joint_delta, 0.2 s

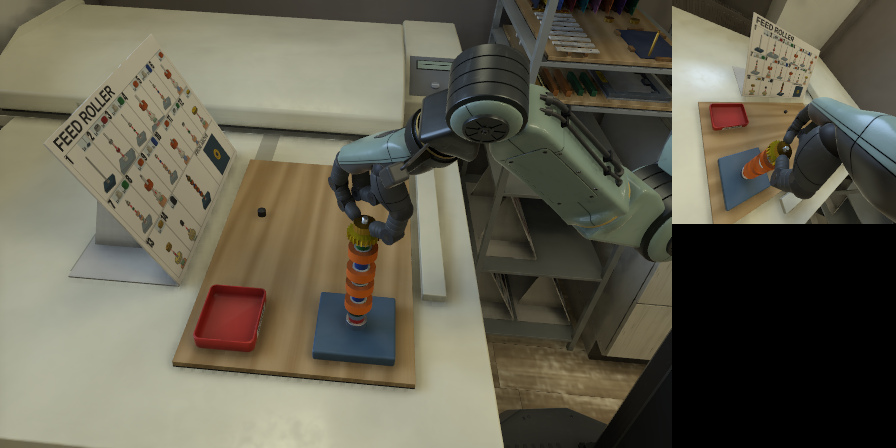R joints -13 14 116 -36 -110 50, 575 1 219, 0 0 -100, 56 -83 0, 12, tips 22 34 129, 24 76 131, 8 54 76, -13 51 68. Torso joints 830. Base. Camera 660 532 663, -7 -77 -64, -100 6 3

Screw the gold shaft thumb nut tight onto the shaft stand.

R496507489492494509488t501504498i501494497m500500500r499501499 B500500500
